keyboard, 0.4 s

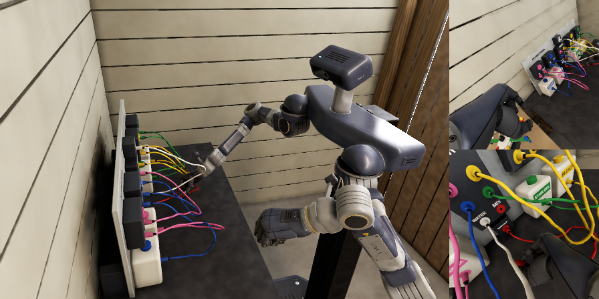R -177 923 1149, -31 60 -73, -74 33 59, 4, tips 14 33 124, 16 59 125, 7 45 63, -10 43 56, -22 42 51. L 119 573 552, -17 96 21, 96 22 -20, 12, tips 15 -28 124, 16 -66 125, 6 -44 75, -10 -40 66, -21 -39 59. Base. Camera 1014, 1 51 86, 100 -2 0

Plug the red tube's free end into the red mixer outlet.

R> a36 r4 w6 i1 e11 l1 x4 L> x1
